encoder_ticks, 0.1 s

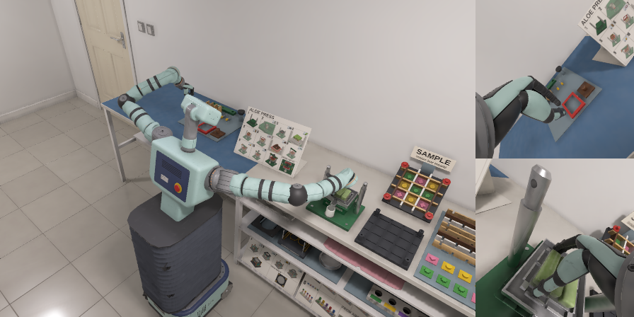R joints 62 93 -55 62 144 -64 -4, 570 -562 109, -1 24 -97, 100 4 0, 79, tips 13 -7 104, 21 85 106, 5 85 106. L joints 103 115 -60 112 132 -90 48, 454 398 314, 0 0 -100, -100 9 0, 1, tips 13 -29 104, 13 -49 105, 6 -37 62. Torso joints 156. Base. Camera -721 -969 1240, 61 51 -61, 66 -75 3
2756,3109,1425,2750,3688,1322,1999,79,13,-7,104,21,85,106,5,85,106,3216,3360,1369,3319,3547,1019,2597,1,13,-29,104,13,-49,105,6,-37,62,156,0,0,2048

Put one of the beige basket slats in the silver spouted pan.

2770,3118,1430,2752,3688,1298,2015,79,13,-6,105,21,86,106,5,85,106,3216,3360,1369,3319,3547,1019,2596,1,13,-29,104,13,-49,105,6,-37,62,156,0,0,2048
